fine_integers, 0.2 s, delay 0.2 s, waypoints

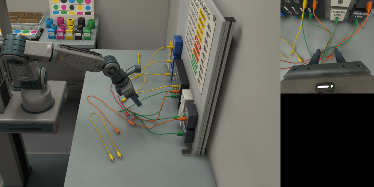R 556 -163 133, 53 11 -84, 21 -98 0, 47. Base. Camera 494 -1257 968, 5 81 -59, 100 -3 4
55584,-16291,13318,-29422,-3164,-8609,4678,0,0,0

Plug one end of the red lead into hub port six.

55035,-13194,11039,-30754,5200,-8939,3478,29,-2,1
